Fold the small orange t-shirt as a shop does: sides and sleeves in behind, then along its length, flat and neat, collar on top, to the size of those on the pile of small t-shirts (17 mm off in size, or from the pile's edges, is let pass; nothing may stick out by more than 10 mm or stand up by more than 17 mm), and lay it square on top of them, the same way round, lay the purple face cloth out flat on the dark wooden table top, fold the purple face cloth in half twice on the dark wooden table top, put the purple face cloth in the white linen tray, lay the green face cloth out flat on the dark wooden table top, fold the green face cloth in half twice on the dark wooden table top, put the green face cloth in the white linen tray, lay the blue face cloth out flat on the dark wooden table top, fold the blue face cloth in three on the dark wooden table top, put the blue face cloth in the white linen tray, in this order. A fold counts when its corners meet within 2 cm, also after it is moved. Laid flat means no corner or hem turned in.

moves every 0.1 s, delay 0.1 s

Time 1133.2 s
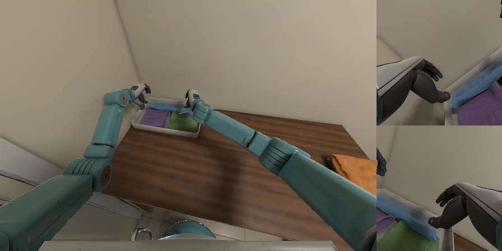C548 R499605385468579552515450585043t515518624i521576625m504576625e568580290 L444604397513587548484550415044t515482625i521424625m504424625e429590283 E500549

R528500498495492496500t500487500i500513500m500513500
R533500497494489495500t500488500i500512500m500512500
R536499497493488494500
R536501497493488494500
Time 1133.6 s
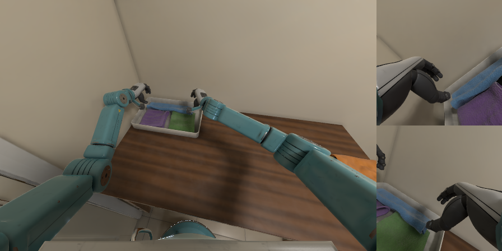C548 R511605383467584543502455590069t515505624i521589625m504589626e582573291 L444604396513587548484550415044t515482625i521424625m504424625e429590283 E500549

R535502498493488494500e532471501
R534503498494488494500e528469501
R533506499495487494500
R532512499495487494500
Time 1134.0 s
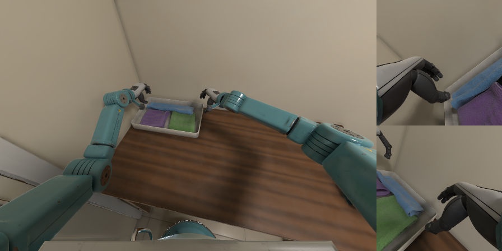C548 R526606382469590529482464592072t515503624i521591625m504591625e594562291 L444604397513587548484550415044t515482625i521424625m504424625e429590283 E500549

R532515500495488495500
R530517500496489495500e506489501
R524515500497490496500e502500499
R517513500497492497500
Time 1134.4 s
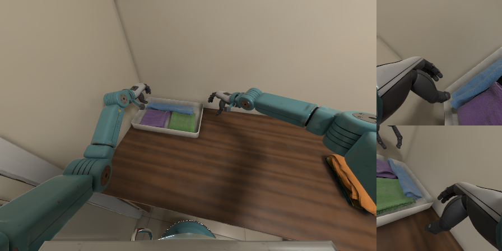C548 R539612381472594519464471589073t515503624i521591625m504591625e597556291 L444604397513587548484550415044t515482625i521424625m504424625e429590283 E500549

R509507500498495498500
hold
hold
hold
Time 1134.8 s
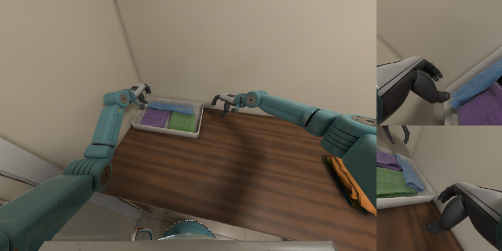C548 R542615381473595515458474587073t515503624i521591625m504591625e597558291 L444604397513587548484550415044t515482625i521424625m504424625e429590283 E500549

hold
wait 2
R499500499
hold
hold
